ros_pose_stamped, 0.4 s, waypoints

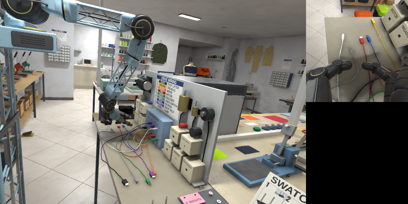R 513 198 81, 30 56 -77, 94 -29 16, 24, tips 0 -25 158, 30 124 157, 0 22 160, -30 124 157. Base. Camera 230 -982 565, 43 87 -24, 90 -41 11
pose: {position: {x: 0.5125, y: 0.1984, z: 0.0810}, orientation: {x: -0.742, y: -0.578, z: -0.309, w: 0.136}}
gripper: {position: 0.0239}
thumb: {thumb_x: 0.0000, thumb_y: -0.0249, thumb_z: 0.1577}
index: {index_x: 0.0303, index_y: 0.1242, index_z: 0.1572}
middle: {middle_x: 0.0000, middle_y: 0.0223, middle_z: 0.1596}
ring: {ring_x: -0.0303, ring_y: 0.1244, ring_z: 0.1568}
base: {forward: 0.0000, left: 0.0000, turn_left: 0.000}

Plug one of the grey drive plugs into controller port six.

pose: {position: {x: 0.5049, y: 0.2304, z: 0.0871}, orientation: {x: -0.667, y: -0.634, z: -0.332, w: 0.206}}
gripper: {position: 0.0219}
thumb: {thumb_x: 0.0000, thumb_y: -0.0244, thumb_z: 0.1578}
index: {index_x: 0.0303, index_y: 0.1244, index_z: 0.1566}
middle: {middle_x: 0.0000, middle_y: 0.0216, middle_z: 0.1605}
ring: {ring_x: -0.0303, ring_y: 0.1252, ring_z: 0.1573}
base: {forward: 0.0002, left: 0.0000, turn_left: 0.000}
